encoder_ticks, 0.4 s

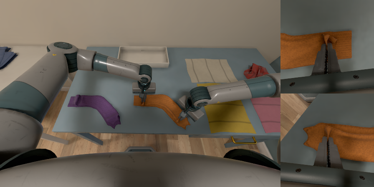R joints 75 53 -116 135 -126 71 -34, 366 -253 838, 0 0 -100, 83 56 0, 3. L joints 76 12 -107 102 72 -74 94, 491 -22 838, 0 0 -100, 1 100 0, 3. Torso joints 799. Base. Head 0 58. Camera 124 -2 1509, 53 0 -85, 0 -100 0
2897,2651,724,3583,617,2858,1662,3,2913,2189,829,3210,2862,1209,3117,3,799,0,0,2048,2048,2707

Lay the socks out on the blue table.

2897,2650,724,3582,619,2857,1660,3,2913,2192,828,3211,2862,1209,3116,1,799,0,0,2048,2050,2707
